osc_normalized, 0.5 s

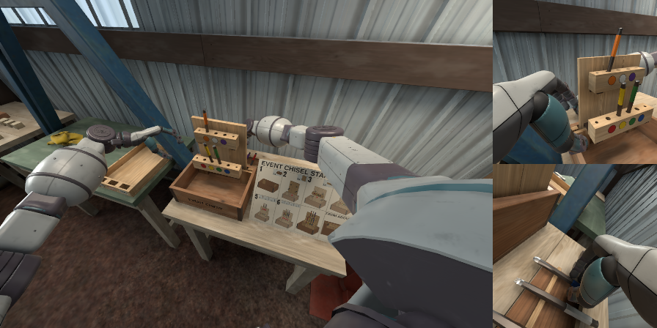R 871 -399 35, 8 2 -100, 75 66 7, 20, tips 21 38 153, 29 78 154, 6 78 155. L 810 -77 259, -30 -56 -77, -53 77 -36, 69, tips 21 -13 153, 30 -102 154, 6 -103 154. Base. Head -32 44. Camera 121 -44 735, 61 -38 -69, -53 -85 0

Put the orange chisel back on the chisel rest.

[-0.003, 0.010, 0.519, -0.062, -0.048, 0.037, 0.70, 0.002, 0.014, -0.003, 0.000, 0.000, 0.000, 0.000, -0.010, -0.003, 0.000, 0.000, 0.000, 0.000, 0.000, 0.000, -0.16, 0.000, 0.000, 0.000, 0.000, 0.000, 0.000, 0.000, 0.000, 0.000, 0.000, 0.000, 0.000, 0.000, 0.000]
